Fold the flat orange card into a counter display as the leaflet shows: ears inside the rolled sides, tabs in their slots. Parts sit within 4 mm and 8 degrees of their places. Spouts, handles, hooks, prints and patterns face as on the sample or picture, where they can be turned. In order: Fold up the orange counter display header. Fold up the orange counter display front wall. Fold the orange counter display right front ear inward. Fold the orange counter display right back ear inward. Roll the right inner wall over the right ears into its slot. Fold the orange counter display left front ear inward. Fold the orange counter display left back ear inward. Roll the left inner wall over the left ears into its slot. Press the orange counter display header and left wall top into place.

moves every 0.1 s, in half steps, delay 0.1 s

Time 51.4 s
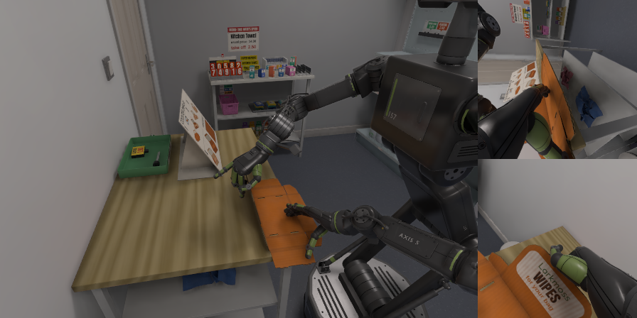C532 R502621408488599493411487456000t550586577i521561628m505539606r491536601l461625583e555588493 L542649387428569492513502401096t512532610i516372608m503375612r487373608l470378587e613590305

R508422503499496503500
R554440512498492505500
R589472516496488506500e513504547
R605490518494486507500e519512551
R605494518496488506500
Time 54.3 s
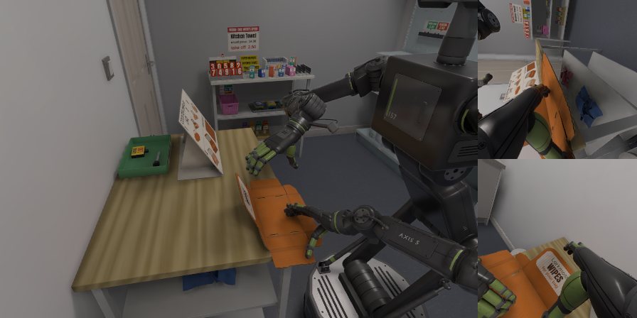C532 R527607411482598488418478446096t518464608i521629607m504629609r487630605l469625584e558588504 L542649387428569492513502401096t512532610i516372608m503375612r487373608l470378587e613590305

R518514509496506511500t497509507i500488510m500488510r500489510l503490511 L500496500
R545538521489518529500t497512509e535542523 L500472500t503500500i503502502m501498499r500499499l500499499e484478494
R565552527483524539500t499511508i500489509m500487509r500487510l502490510e554562526 L495462503498498490500t502503498i503500500m501496498r500498499
R570552527482524541500t500509505i500488508m500487508r500486508l500489509e566576518 L485474507502498471500t501504497i503498499l500499498
R566552524484524541500i500488507m500488507r500488507l500489508e572578509 L477490508507498457500r500499499l500499499
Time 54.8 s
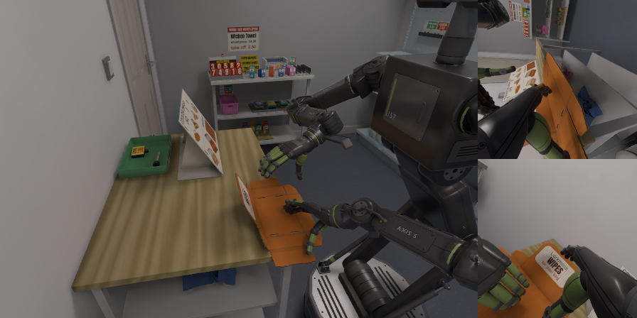C532 R536615415460590483419457460096t515475616i521617617m504617619r487618616l472614595e564596508 L541644387433573491514501401096t515532610i519374610m504373611r487372607l470377586e610585304

R558550522484522538500t500504502i500493504m500495503r500494503l500496503e570568503 L475496507506498455500
R553546520485520535500t500503502i500495503m500496502r500496502l500497502e565556498 L477496506505498458500
R548542518488518532500t500505503e557548496 L478498506505498458500e426414534
R539538513490514527500t500507504e546536494 L479496503505498463500e437426536
R531536510491510524500t500505501i500494502m500497501e536526492 L478496501505496467500e459462530
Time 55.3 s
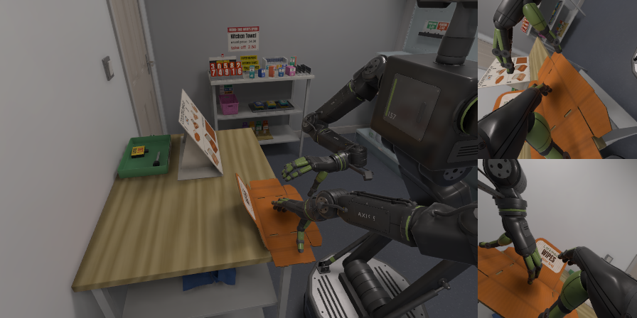C532 R549628420431570483432429481096t516483620i521607624m504607625r487607621l472605602e583613508 L535644388466594494516500401096t515534608i521372609m504372610r487371606l470376585e590565309

R527536510492510521500t500499499i500499500m500500501e531522490 L482498504505496469500e477504522
R519546507494506520500t500503501m500499500e524518489 L483502506506498466500e484530523
R505558502494502520500m500501500e518514487 L484508508507498462500
R500546500498500514500e510510489 L488516508506500471500
Rt500501501 L496526506503500488500
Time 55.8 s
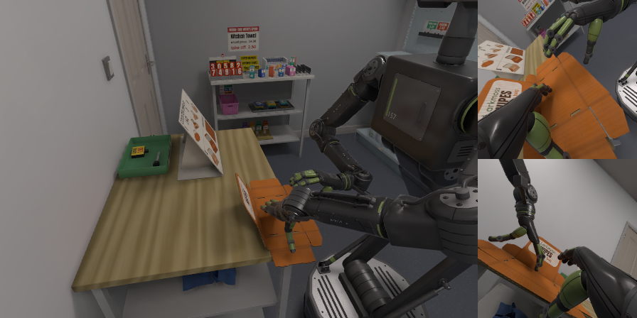C532 R553640422417554483447416490096t515488623i521605624m504606626r487607621l472605602e591619506 L531646389497600499518499402096t515534608i521372609m504372610r487371606l470376585e582565317

R503500501500500500500 L501532502
L504530500
L505528497m499502502
L505528497
Li499500499m498503503
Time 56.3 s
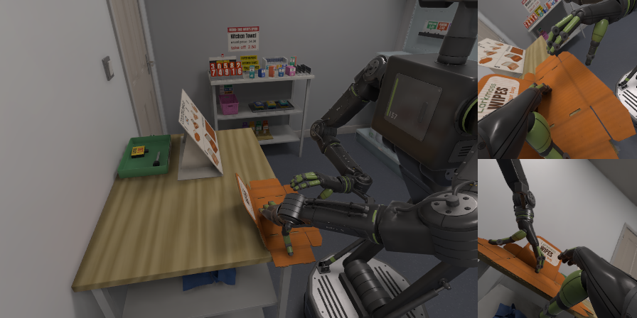C532 R554641422417553483448415490096t515488623i521605624m504606626r487607621l472605602e591619505 L530649390499600501518502402096t515536607i522372609m505370608r487371606l470376585e581570319

Lt500498502
Lm498502503
Lt500496503i500501502m499501502
R496500502 Lt500493505i500504503m499502502
R494502501 Lt500489508i500506504m499503502
hold
Lt500490507
hold
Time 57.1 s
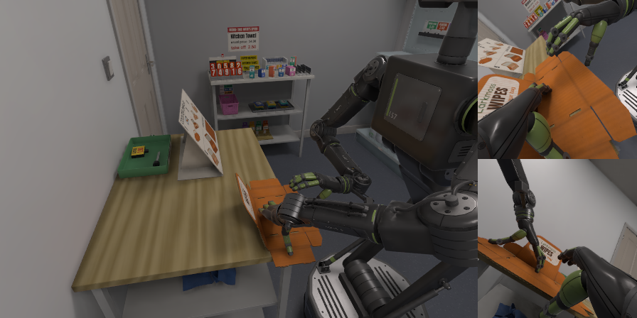C532 R553642422417553483448415490096t515488623i521605624m504606626r487607621l472605602e591619505 L530649390499600501518501402096t515536607i521373609m505370607r487371606l470376585e581570319

hold
R481500498500502500500
R466498494
R471490494
R484480499
R496470502
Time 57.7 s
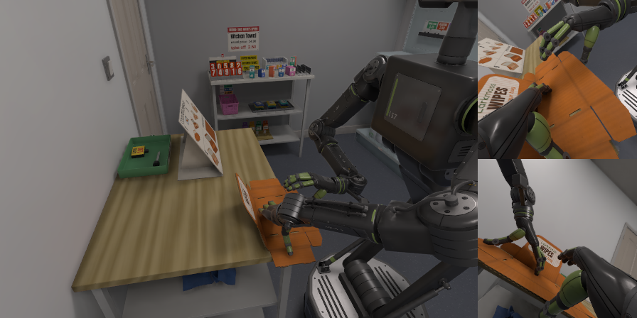C532 R548640421417553484448415490096t515487623i521605624m504606626r487607621l472605602e589619504 L530649390499600501518501402096t515535607i521373609m505370607r487371606l470376585e581570319

R501462502
R491458500500502496500e486490502
R479458497501500493500t499504501e478486501
R467464495502500490500t499507502e477486502
R463472495501500488500t500509503e477486502
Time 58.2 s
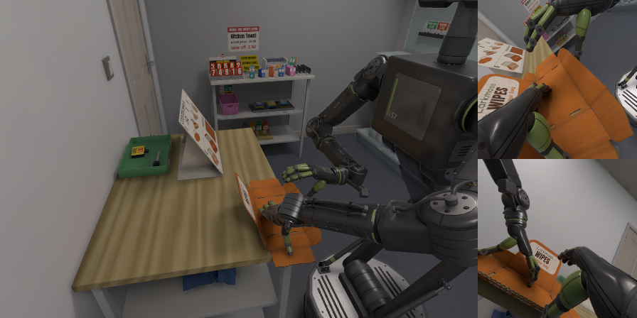C532 R545631420419556485445417490096t515481621i521605624m504606626r487607621l472605602e586617505 L530649390499600501518501402096t515535607i521373609m505370607r487371606l470376585e581570319

R458478495501500488500t500511504e478486499
R454488495501500488500t500511504e478486499
R454500495501500488500t500513504e479486497
R452510496502500490500t500514505
R454520495503500492500t501513504
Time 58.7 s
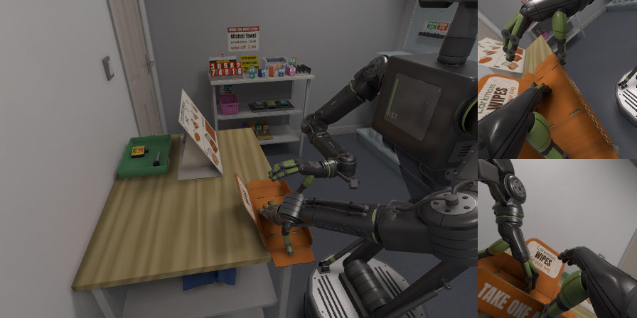C532 R535628419426565485436424489096t514485622i521605624m504606626r487607621l472605602e580613505 L530649390499600501518501402096t515535607i521373609m505370607r487371606l470376585e581570319

R458524495502502495500t501512503
R473518499501502497500t501511503
R490508502
R509502516502502499500
R529498529501504497500t501511503
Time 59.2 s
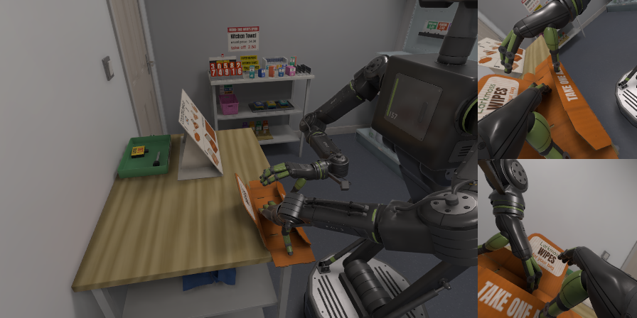C532 R531630419429569486432428488096t515488623i521605624m504606626r487607621l472605602e578612504 L530649390499600501518501402096t515535607i521373609m504370607r487371606l470376585e581570319

R539494537500504496500e516500526
R539494541501504493500e513494529
R517504556505504482500t497501500e510480546
R492516574506504471500t497498499e509462566
R478520585506502464500t498495498e506446579
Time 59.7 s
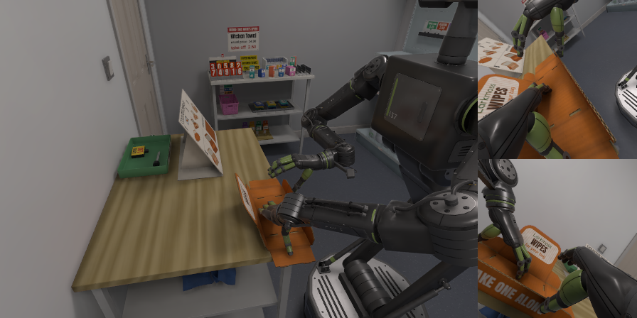C532 R538630431437577490424436489094t516496625i521605624m504606626r487607621l472605602e582610513 L530649390499600501518501402096t515535607i521373609m505370607r487371606l470376585e581570319

R475520584506502464500t499494498e505440577
R484512551503502479500t500494498e504462547
R494502516501500493500t501495499
R500500500
hold
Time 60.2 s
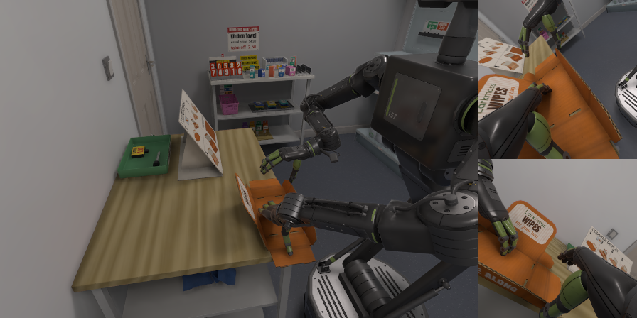C532 R535633445454588493412453488096t515488623i521605624m504606626r487606621l472605602e583599527 L530649390499600501518501402096t515535607i521373609m505370607r487371606l470376585e581570319

hold
hold
hold
R499502498
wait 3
R503506501501500497500t500511502i500491502m500488500r500488500l500491505
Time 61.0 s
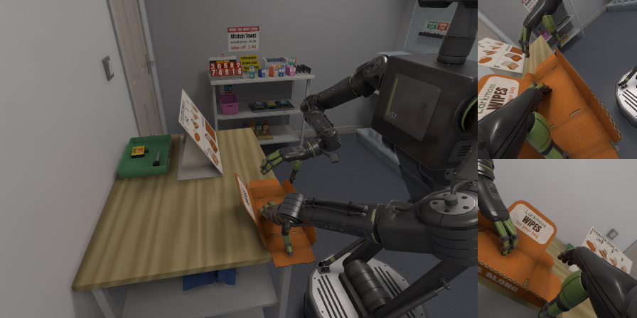C532 R535634444453588493413453488096t515488623i521605624m504606626r487606621l472605602e583599527 L530649390499600501518501402096t515535607i521373609m505370607r487371606l470376585e581570319

R507510501500500496500
R510512502499500494500t499515501i500491501m500489499r500488500l501491504
R510512502501500493500t499512500i500488500m500489500r500488500l501490504
R508512503502500495500t500510500i500490500m500488500r500488500l501491503
R508512503500500496500t500511500i500489500m500488500r500488500l500484502
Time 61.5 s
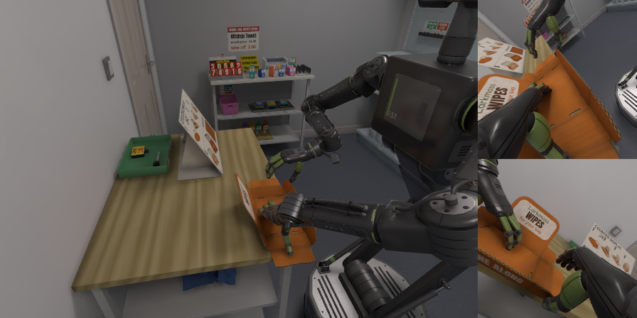C532 R538637445458590494410457488070t515505625i521591626m504590625r487589622l472592608e584600527 L530649390499600501518501402096t515535607i521373609m505370607r487371606l470376585e581570319

R508512503500498496500t500512500i500489500m500488500r500488500
R510512502501498493500i500489500m500495500r500495500l500492499
R510514502501500493500t500502500i500496500m500495500r500495500
R505512502502500495500t500502500i500496500m500497500
R486508498500500496500t500502499m500498499
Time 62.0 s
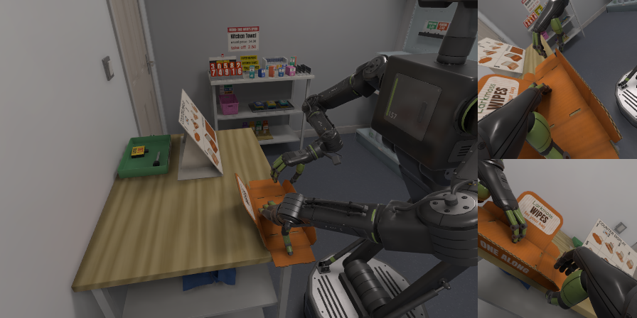C532 R541640446462592494408462487046t515516625i521577626m504577626r488576622l473577609e585600528 L530649390499600501518501402096t515535607i521373609m505370607r487371606l470376585e581570319

R464502494500500496500t501513498i500491499m500496499
R454498491500500496500t500504499i500497499m500498499e474490488
R453496484500500496500t500499501i500501500m500500501e470492483
R460496475501500493500m500501501e470498474
R464496466501500493500t500497501e469504466
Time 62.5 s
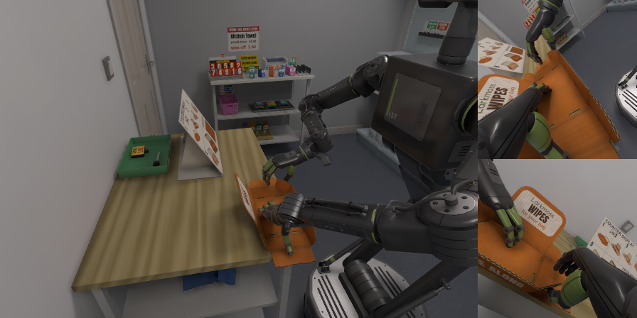C532 R532641443466594495407466487039t515520624i521573625m504574625r488575622l473577609e581599526 L530649390499600501518501402096t515535607i521373609m505370607r487371606l470376585e581570319

R474498459501500493500
R485502454503500492500
R494504450503500492500
R502506451501500493500t501501500
R503506459499500494500t502502500
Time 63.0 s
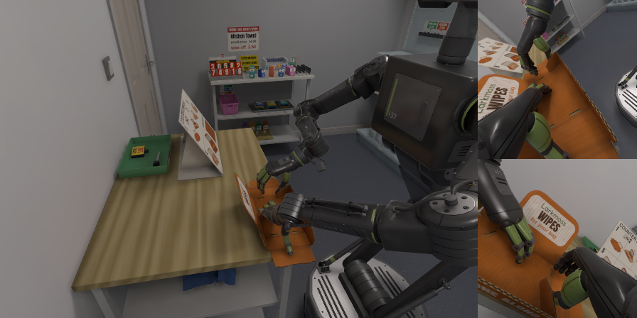C532 R527641431473596496405473487042t514518625i521575626m504574626r488575622l473577609e573602514 L530649390499600501518501402096t515535607i521373609m505370607r487371606l470376585e581570319

R502506471500500496500t502502499
R501502484
R500498500499500498500
R495490531501500493500e497478528
R487482557502500486500t500499500e497462550
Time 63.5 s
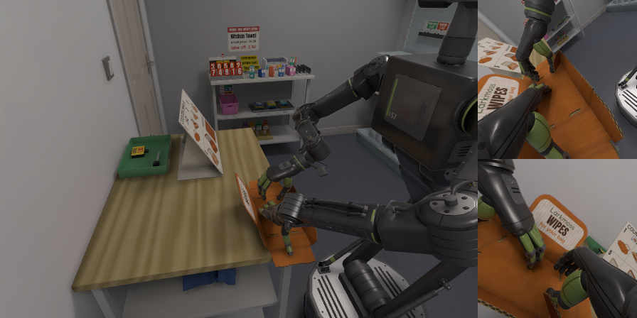C532 R528642427477597496404477486039t516520624i521575626m504574626r488575622l473577609e571604508 L530649390499600501518501402096t515535607i521373609m505370607r487371606l470376585e581570319

R476474566502500479500e494452554
R467470562504500476500 L507526497
R447468547503500474500t499499501
R430474530503500474500
R424488511503500477500
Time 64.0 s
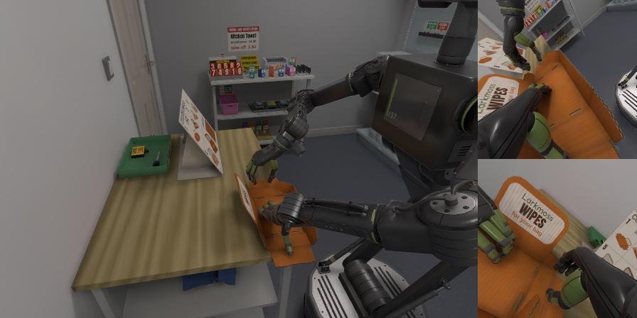C532 R519635442497600499401497486040t515519624i521575626m504574626r488575622l473577609e569592519 L530649390499600501518501402096t515535607i521373609m505370607r487371606l470376585e581570319

R428506498502500481500
R456536496502500490500
R490556498
R521542503
R537514505499500503500
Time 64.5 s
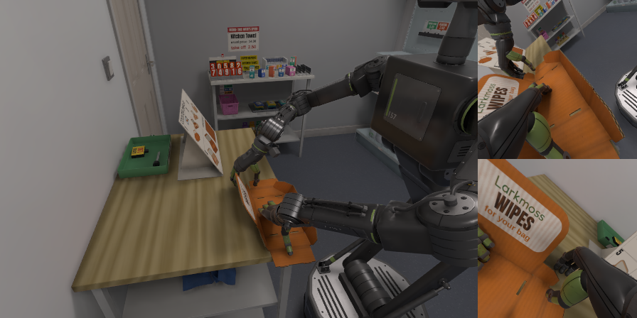C532 R508642442509600501401509486041t515519625i521575626m504574626r488575622l473577609e564591513 L530649390499600501518501402096t515535607i521373609m505370607r487371606l470376585e581570319

R546500505499500507500e518502525
R550498499498500510500
R550498490499500512500
R547500478498500514500i501498500
R540498468499500516500
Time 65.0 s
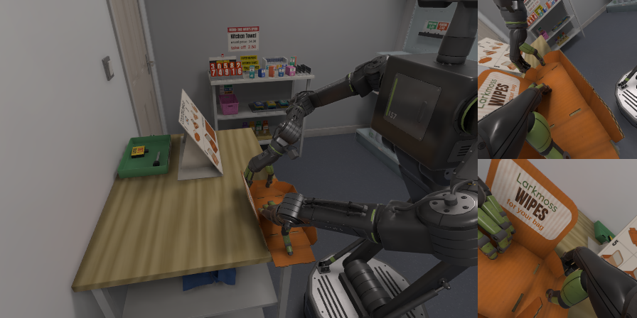C532 R520642442500600499401500486041t515519625i520576626m504574626r488575622l473577609e569593518 L530649390499600501518501402096t515535607i521373609m505370607r487371606l470376585e581570319

R531498462499500516500
R519500456497500517500i500498500
R509502454498500514500
R504504452499498512500
R501504455499498512500e491514462
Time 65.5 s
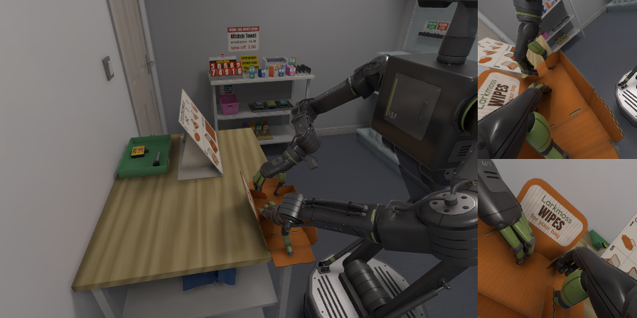C532 R526642431486599497402485487040t515519625i521573626m504574626r488575622l473577609e570600512 L530649390499600501518501402096t515535607i521373609m505370607r487371606l470376585e581570319

R503502472499500507500t501501499i501500499
hold
Ri501501500
Ri500502500
R498500501t500499500
Ri499502500
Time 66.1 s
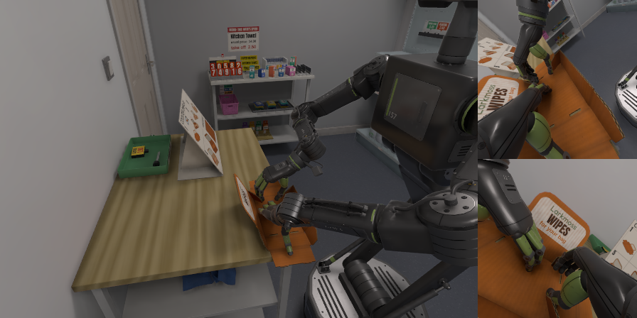C532 R526643426481598497403481486038t515520624i522573625m504574626r488575622l473577609e569602507 L530649390499600501518501402096t515535607i521373609m505370607r487371606l470376585e581570319

hold
Rt500499501i500502501
hold
Rt500499501 L500500500500500500500
Rt500499500
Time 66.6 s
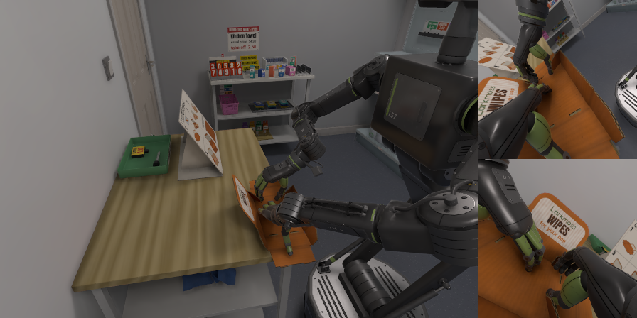C532 R526643426482598497403481486040t515519625i521575625m504574626r488575622l473577609e569602507 L530649390499600501518501402096t515535607i521373609m505370607r487371606l470376585e581570319

hold
Lt499491506m500501501
hold
L503498501
hold
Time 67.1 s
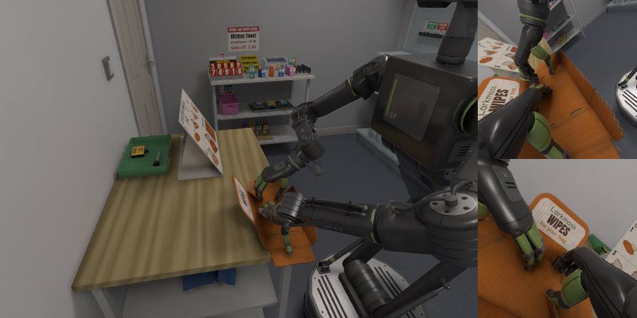C532 R525643426482598497403481486041t515519625i521575626m504574626r488575622l473577609e569602507 L530649390499600501518501402096t516533609i522375611m504372609r487371606l470376585e581570319

Rt501500500i499500500 Lt500492506m500501501
Lm500501501
Rt501501500i500499500 L503498501500500500500
Lt499492505m500502501
hold
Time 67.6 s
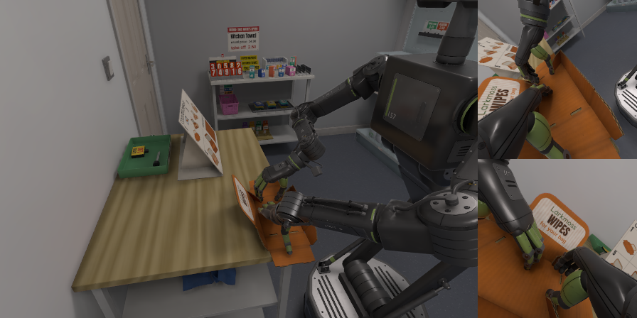C532 R525643426482598497403481486041t515519625i520575626m504574626r488575622l473577609e569602507 L530648390499600500518500402096t516531611i521377612m504374611r487371606l470376585e581569319

hold
R505470515500498504500t500498500i500502500m500502500r500502500l500502500
R511442533499496507500t500485500i500516500m500514500r500514500l500513500 L503502503t500495503i499500500
R521438545496494506500t500484500i500517500m500515500r500515500l500512500 L505510502500500500500t500501499i500497498m500498499r500499499l500499499
R530452555493494503500t500488500i500512500 L510516502497502499500t500505496i500494496m500496498r500498498l500499498
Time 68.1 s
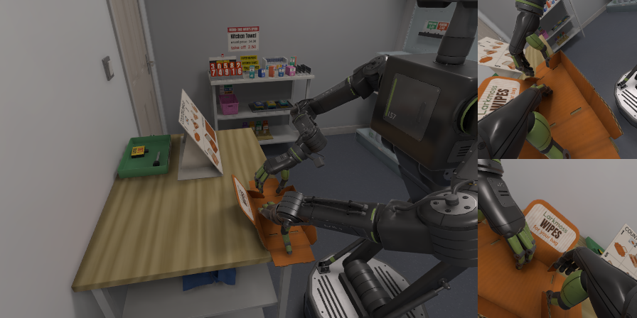C532 R527635430478598496404478485055t515512625i521582626m504582626r487582622l472586610e570600511 L530648390499600500518500402096t516530611i521377612m504374611r487371606l470376585e581569319

R543476568487498501500l500503499e544470585 L510502502t500506495i500494496m500495498
R555498580484502503500e567468597 L513484500t500506495i500494496
R564526581484510514500e587484588 L539480504m501498499
R568544570484516527500e596504564 L570490509t500501499i500499499m500500499
R573554548485512535500e591518540 L579500510i500501500l499497497
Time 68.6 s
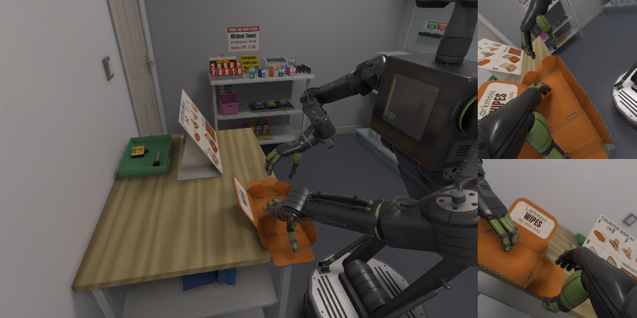C532 R540634449470594485406468491070t515504625i521590626m504589626r487590622l472591608e584593533 L536647391500600499517499402096t515537605i521369606m504369608r487369604l470378586e582567317

R577556528487506539500e582528520 L571500507
R580558520488504541500e572534504 L562500506m500500501
R584562521490504544500e566540491 L559500508502500499500
R574550517491502537500 L545498508
R546528509493500523500 L524498504
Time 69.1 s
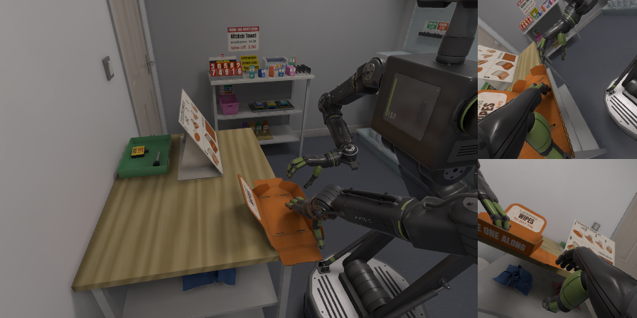C532 R560650457438575478423436501070t515504625i521590626m504589626r487590622l472591608e606600539 L553647393500600500518500402096t515537606i521370607m504369608r487369604l469375583e587563311

R517510503496502511500 L480498496
L431496490
L415502488
L437514492503500501500
L469522495
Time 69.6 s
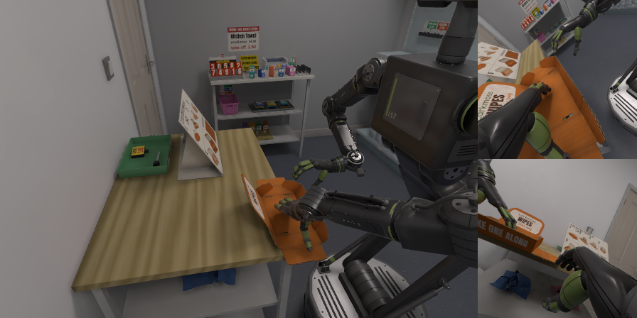C532 R563652458432569476428431503070t515504625i521590626m504589626r487590622l472591608e611604537 L542647391500600500518500402096t515537606i521370607m504369608r487369604l469375583e585565314

L490526498e491514513
L501526497e493510510
L504528498t499499501
L504530498t499499502m498503502
R497500499 Lt499498502m498504503
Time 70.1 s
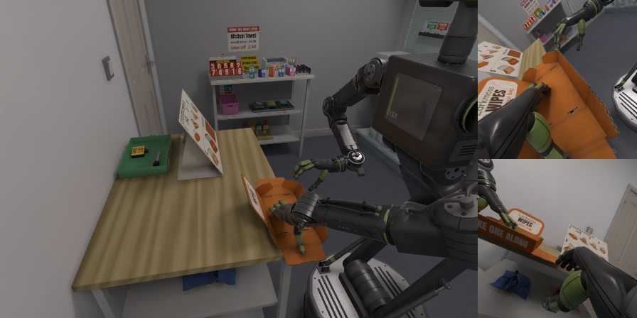C532 R564651458432569476428431503070t515504625i521590626m504589626r487590622l472591608e610603537 L539650391498600502518502402096t516538604i521370606m505367606r487369604l469375583e584569316

Lt498498503i500500501m498505504
Lm498506505
Lt497497503
Li500501501m497507506
Lt497497504m497508507
Lt497496504m497509507
R496498500 Li500501501
Lm497510507
R496500500 Lt497496505
